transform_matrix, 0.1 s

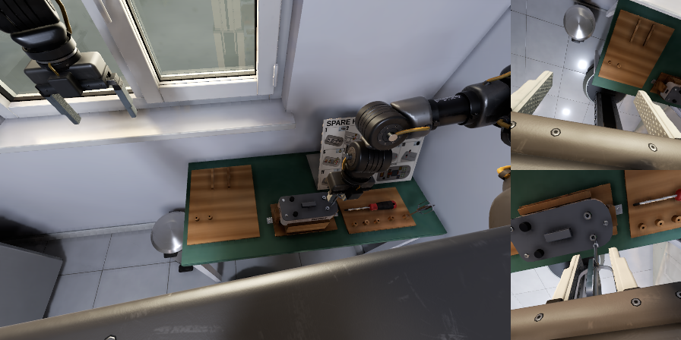R 357 -313 212, 0 0 -100, -6 -100 0, 36. L 532 253 481, 0 0 -100, 0 -100 0, 110. Base. Camera 120 -12 802, 54 -10 -84, -18 -98 0
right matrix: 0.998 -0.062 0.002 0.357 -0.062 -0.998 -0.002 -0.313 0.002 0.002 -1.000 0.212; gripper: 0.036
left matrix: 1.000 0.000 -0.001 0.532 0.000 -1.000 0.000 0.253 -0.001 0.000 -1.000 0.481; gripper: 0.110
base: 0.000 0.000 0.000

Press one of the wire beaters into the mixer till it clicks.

right matrix: 0.998 -0.065 0.004 0.359 -0.065 -0.998 0.001 -0.309 0.004 -0.001 -1.000 0.201; gripper: 0.025
left matrix: 1.000 0.000 0.000 0.531 0.000 -1.000 -0.001 0.252 0.000 0.001 -1.000 0.481
